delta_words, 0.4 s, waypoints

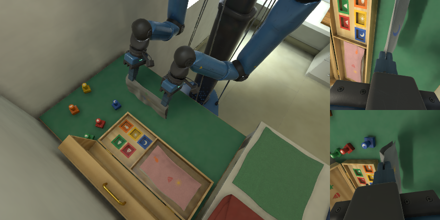R -115 648 504, -24 93 -28, 60 37 71, 2. L 37 649 375, -25 93 -28, 60 37 71, 3. Base. Camera 804, 5 89 46, 100 -6 0

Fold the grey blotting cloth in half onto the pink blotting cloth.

R right 59 up 8 near 79 tipnear 2 tipleft 1 open 1 L right 61 up 9 near 78 tipnear 2 tipleft 1 open 1 B500500500
